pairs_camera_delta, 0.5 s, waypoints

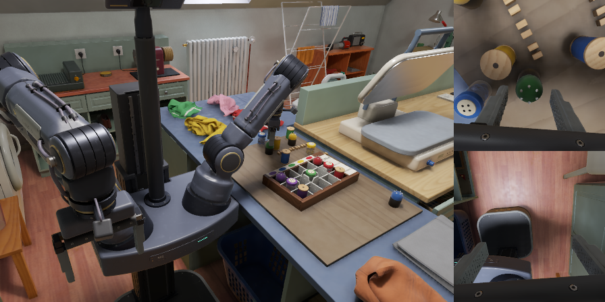R -215 193 574, -4 87 50, -84 24 -49, 110. L 196 -50 1447, -4 87 50, -1 50 -87, 54. Base. Camera 1598, 4 -87 -50

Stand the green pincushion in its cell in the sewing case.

L: position x=-1 y=+18 z=+10 | base forward=+0 left=+0 turn_left=+0.0
